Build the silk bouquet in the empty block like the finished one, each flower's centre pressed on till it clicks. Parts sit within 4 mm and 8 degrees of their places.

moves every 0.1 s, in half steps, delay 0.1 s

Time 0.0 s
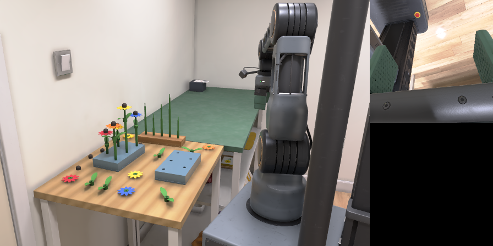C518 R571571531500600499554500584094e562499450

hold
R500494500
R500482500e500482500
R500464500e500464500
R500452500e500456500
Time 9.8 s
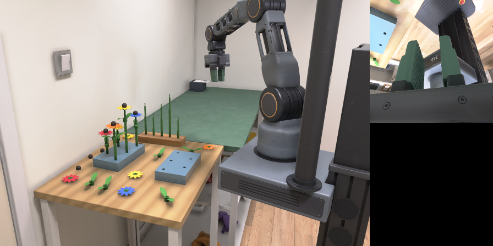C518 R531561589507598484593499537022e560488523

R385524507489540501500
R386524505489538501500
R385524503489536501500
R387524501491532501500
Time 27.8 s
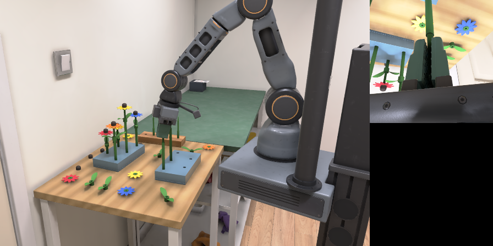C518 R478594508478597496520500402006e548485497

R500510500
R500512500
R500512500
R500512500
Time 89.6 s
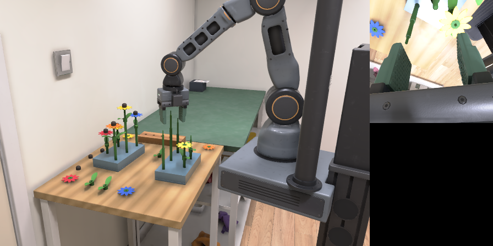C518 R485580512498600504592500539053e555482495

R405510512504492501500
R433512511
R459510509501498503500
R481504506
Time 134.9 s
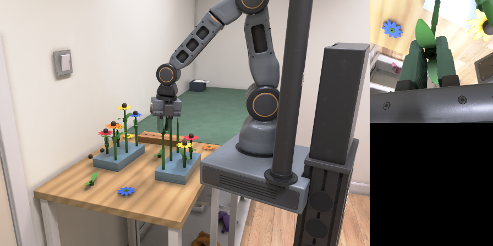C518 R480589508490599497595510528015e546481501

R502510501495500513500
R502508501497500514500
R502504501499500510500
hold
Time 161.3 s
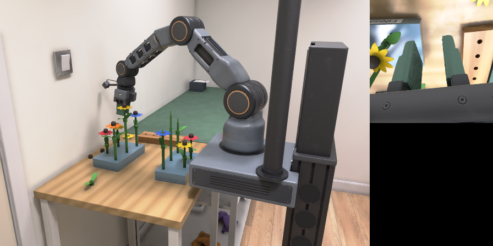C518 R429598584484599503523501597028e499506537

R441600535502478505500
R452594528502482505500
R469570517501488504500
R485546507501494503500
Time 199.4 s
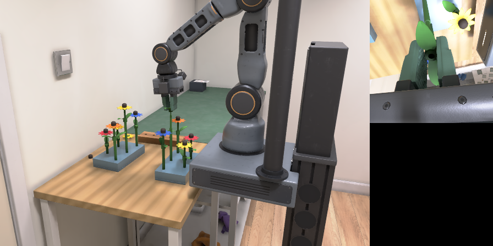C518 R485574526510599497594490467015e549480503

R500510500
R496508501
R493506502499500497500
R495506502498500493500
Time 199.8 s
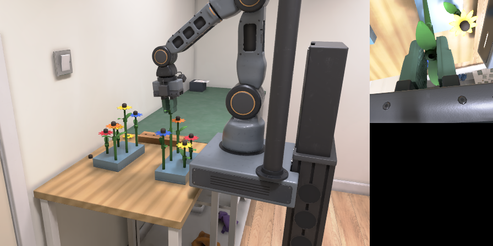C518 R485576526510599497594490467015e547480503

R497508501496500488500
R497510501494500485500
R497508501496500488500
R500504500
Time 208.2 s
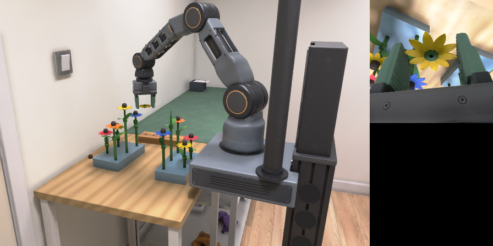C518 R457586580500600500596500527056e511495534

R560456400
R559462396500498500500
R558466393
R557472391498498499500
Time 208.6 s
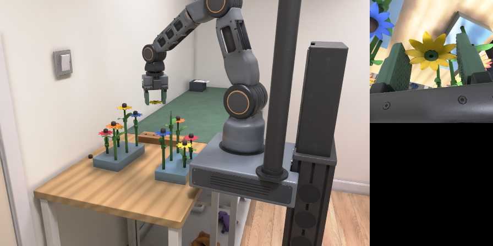C518 R470577558500600501596500529056e527484518

R557474391
R552476397499498497500
R547478406
R534484433
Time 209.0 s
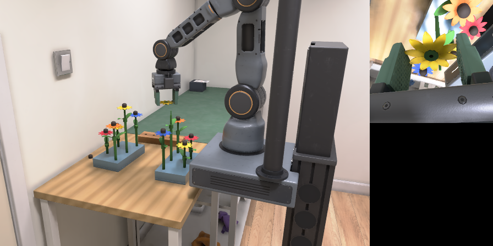C518 R482571535500600501595499530056e546480504

R520490460
R508494482
R503498492
hold
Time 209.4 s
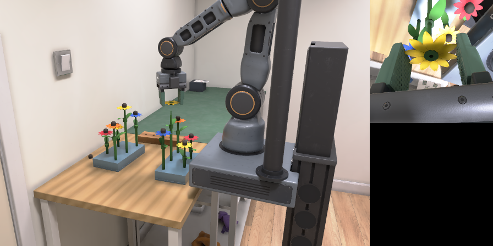C518 R486569528501600501595499530056e556480500

R498500499
hold
hold
R500500500
R499504497
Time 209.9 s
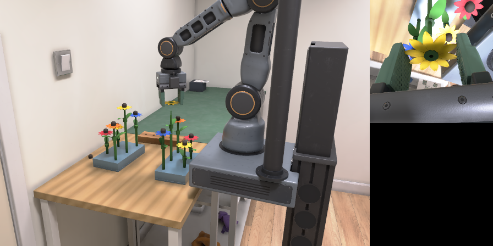C518 R486569527501600501595499530056e556480500

R499508496
R498508493500498500500
R499508496
R499510497
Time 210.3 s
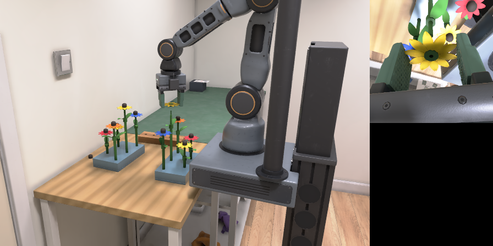C518 R486571526501600501595499531056e555480500

R498512499
R498512499
R501512498
R501510498
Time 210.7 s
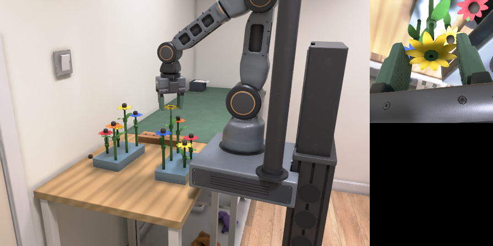C518 R486573526501600501595499531056e554480501

R500510500
R500512500
R500512500
R500510500
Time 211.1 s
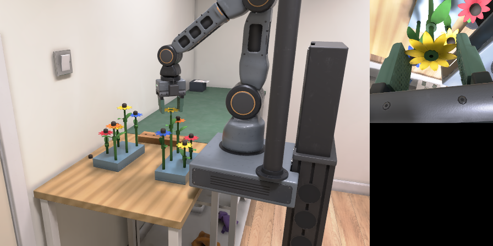C518 R486576526501600501595499531056e553480502

R499510502
R499512502
R500512500
R500508500
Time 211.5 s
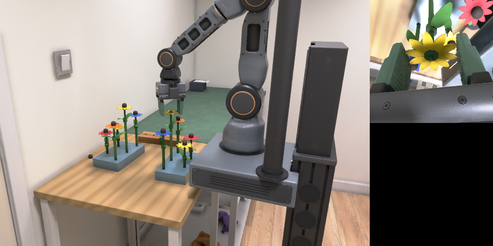C518 R486578526501600501595499531056e551480502

hold
R500500500
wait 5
R502500501500500500512
hold
R500500500
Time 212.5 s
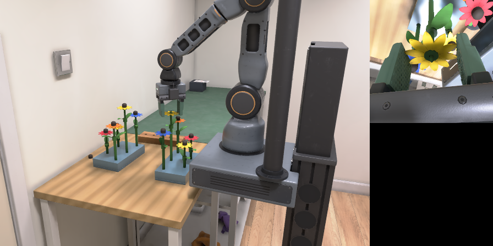C518 R486579526501600501595499531056e550480502

hold
hold
hold
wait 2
R500486500
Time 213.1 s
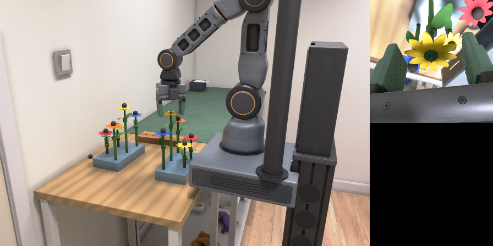C518 R486579526501600501595499531068e550480502

R498472499
R481468493499498502500
R458470486500496500464
R429474478500494500500
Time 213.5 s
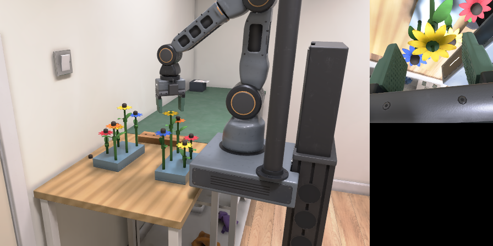C518 R484574525500600501595500531068e552480502

R406480472500492500500
R393490467502490501500
R388498468502488501500
R387508472501486503500
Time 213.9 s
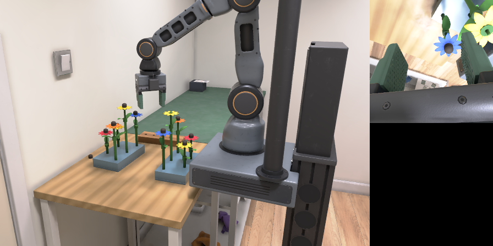C518 R466570520501600501593499537062e539480505

R385518477501486503500
R387528484501484503500
R391536492501484503500
R396548502501484503500
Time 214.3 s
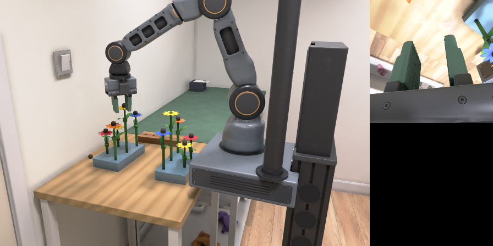C518 R441573514500600503588498547032e517486506

R399556512501484503500
R409564526501484503500
R416572541503484503500
R428576556502484505500
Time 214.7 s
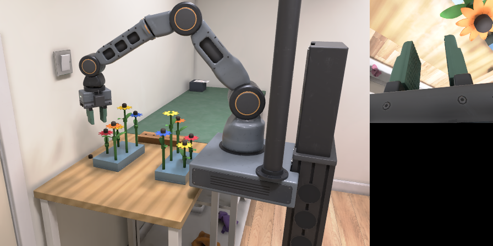C518 R420585516499600504582498557032e497498508

R439578568501484504500
R454574577501486503500
R466572588501488503500
R476562587501490503500
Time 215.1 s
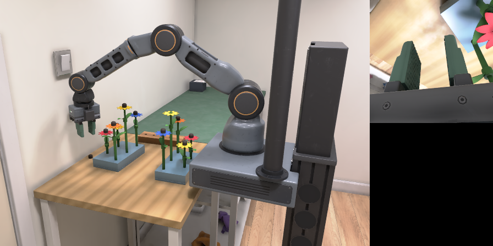C518 R406601529497600504575499566032e483514514

R486550582501492503500
R493534563
R498520542502498501500
R500508519
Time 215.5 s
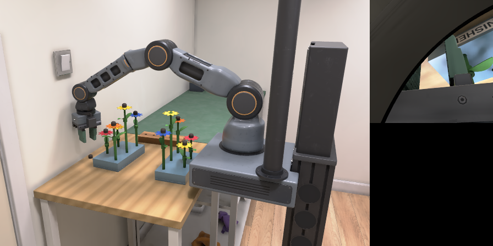C518 R403612546496600504572500570032e478526522

R500502506
hold
hold
R498508506504500506500
R495518509507500509500
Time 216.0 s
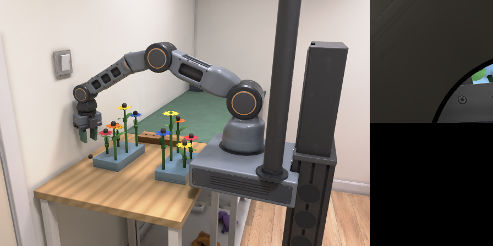C518 R402613548496600505571499570032e478527523

R495524509509500510500
R493526508509500510500
R495528507508500507500
R496528505506500506500
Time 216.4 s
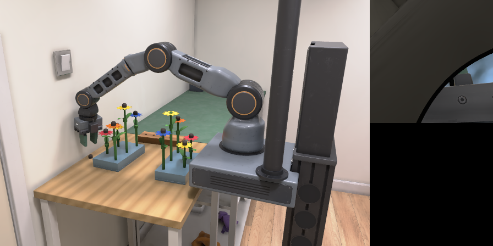C518 R401618550489599511571500570032e478527523

R497530503
R499530502503500503500
R499532502
R500530500
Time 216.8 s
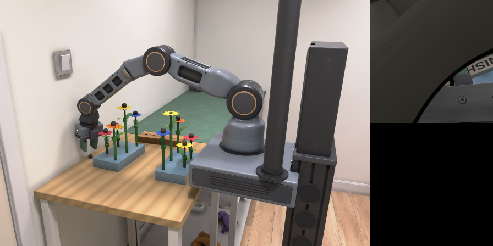C518 R401624551486598515571500570032e477530523

R500526500
R500524500
R500516500
R500510500
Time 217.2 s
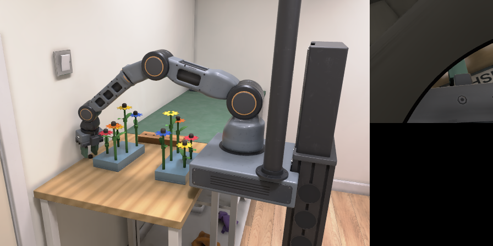C518 R401630551486598515571500570032e475534524

hold
hold
R500500500500500500468
hold
hold
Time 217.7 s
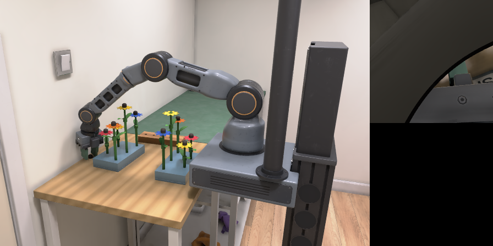C518 R401632551486598515571500570032e475535524

hold
hold
hold
hold
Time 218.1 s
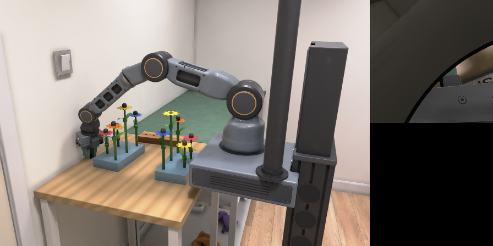C518 R401632551486598515571500570016e475535524

hold
R500484500
R500468500
R500454500
R500446500
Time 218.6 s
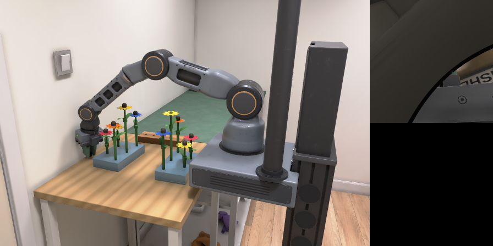C518 R401629551486598515571500570016e476533523

R500442500
R500442500
R501442498
R504438495500502500500
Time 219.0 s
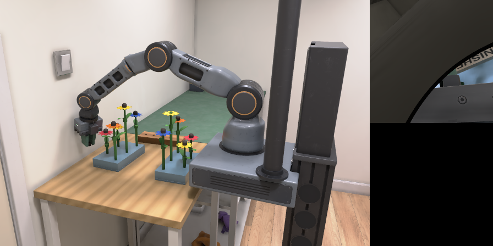C518 R401617551486598515571500570016e479525523

R519426483500508500500
R532410469500514500500
R548404459499520497500
R557404456499524497500
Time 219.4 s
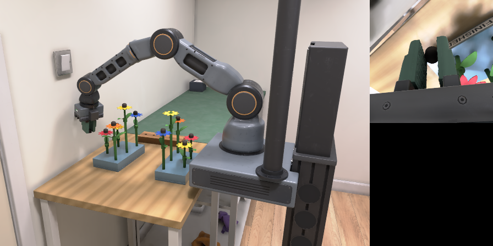C518 R404600547486598516575500566016e485514520

R569410458500528500500
R580416458500530500500
R588428459499532497500
R595438463499532497500
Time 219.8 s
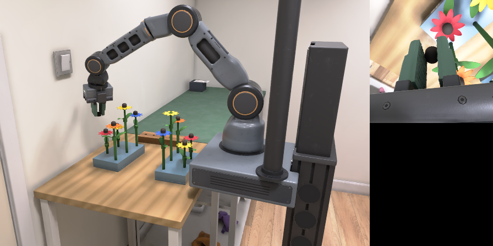C518 R419580538489598518587500550016e500496513

R604450468501534498500
R612460471500534500500
R617474475500532500500
R618486482499532497500
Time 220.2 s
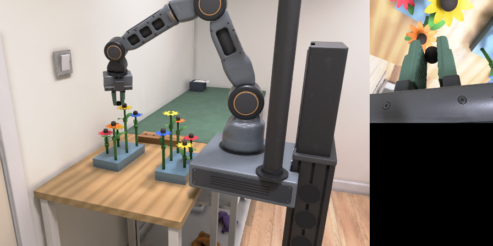C518 R441569531494598521596500527016e520485508

R623498487499530497500
R623504492501528498500
R618508496501524498500
R608510499499520497500
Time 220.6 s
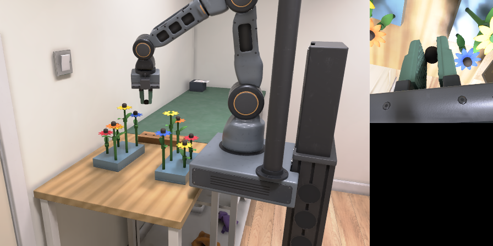C518 R467567528499598521600500506016e542480504

R580508500498512499500
R548504502500506500500
R523502502501504498500
R508500501
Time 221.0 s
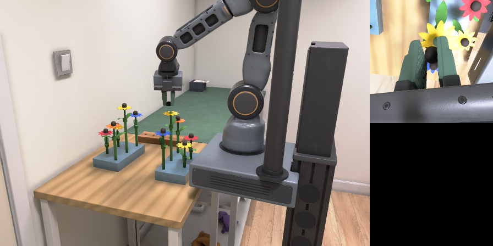C518 R484569528501598521600500496016e557480501

hold
R500500500
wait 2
R500502500
R500508500
R500510500
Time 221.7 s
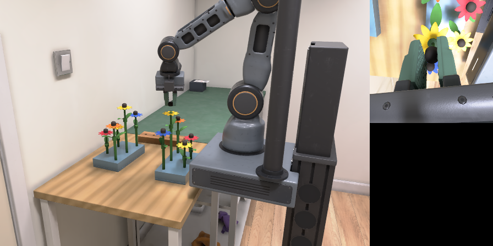C518 R485569528502598521600499495016e558480501

R500512500
R502512501
R502512501
R500510500
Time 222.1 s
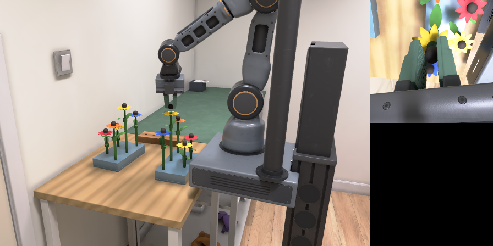C518 R486571528502598521600499495016e557480501

R498510499
R500512500
R500512500
hold
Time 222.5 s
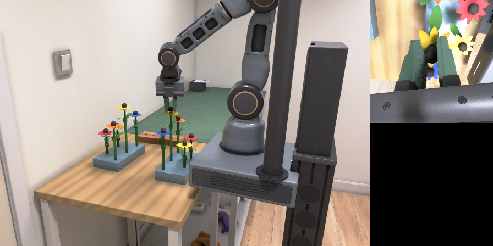C518 R486574528502598521600499495016e555480502

R500502500
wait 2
R500506500
R500510500
R500516500
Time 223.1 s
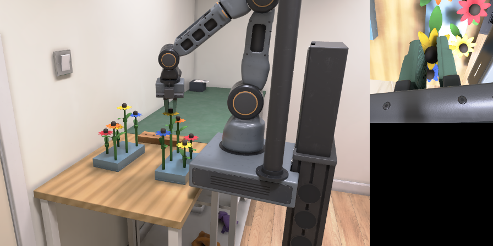C518 R485575528501598521600500495016e554480502

R502520501
R502520501
hold
hold
R502512501
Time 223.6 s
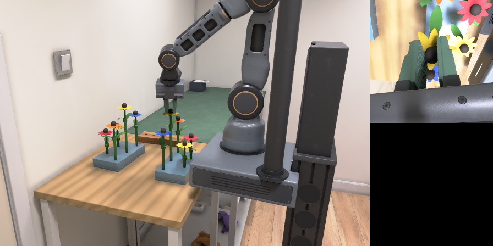C518 R485575527501598521600500495016e554480502

R502504501
R502502501
R502500501500500500511
hold
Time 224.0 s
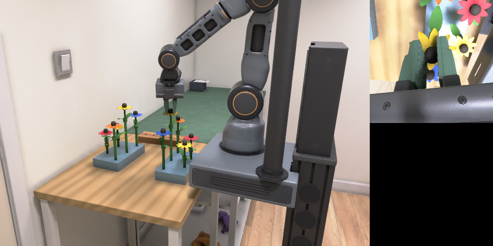C518 R485575527501598521600500495016e554480502

hold
hold
hold
hold
R500484500
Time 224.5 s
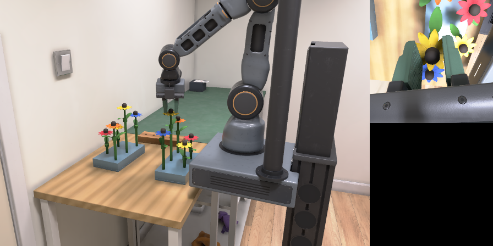C518 R486575528501598521600500495027e555480502

R500470494
R500458468496500501500
R501452441492500499540
R501454411485500501540
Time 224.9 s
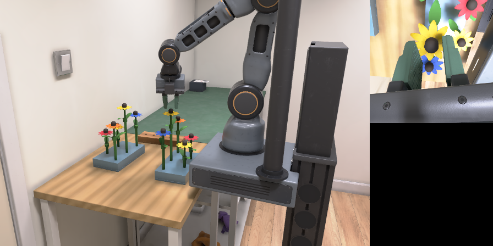C518 R486570525501598520600500495027e559480501

R501464388478500501540
R501478382477500500540
R502490391479500499540
R503496417485500499536
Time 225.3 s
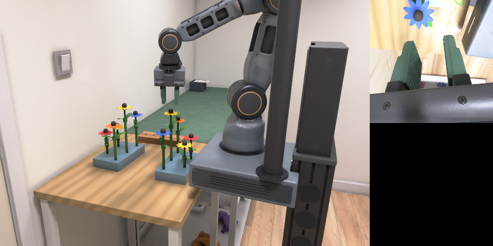C518 R486562503500600508600500495034e565482505

R501498448491500501500
R500500475
hold
hold
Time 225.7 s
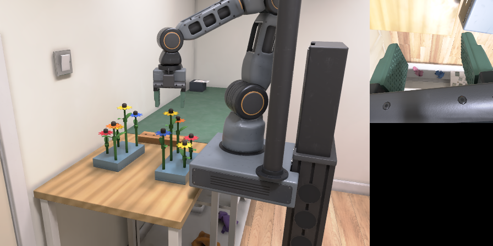C518 R486561490500600501600500495070e564481507

hold
hold
hold
hold
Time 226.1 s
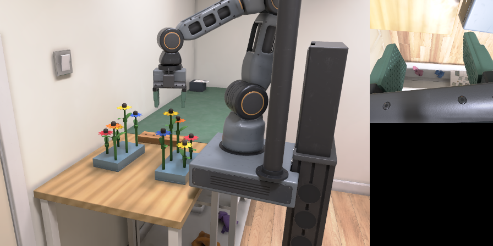C518 R486561490500600501600500495070e564481507

hold
hold
hold
hold
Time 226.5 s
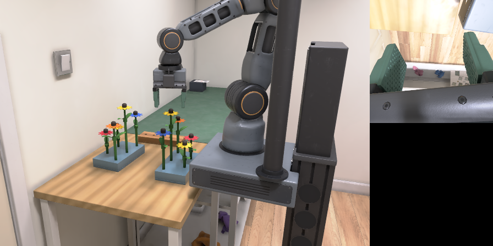C518 R486561490500600500600500495070e564481507

done
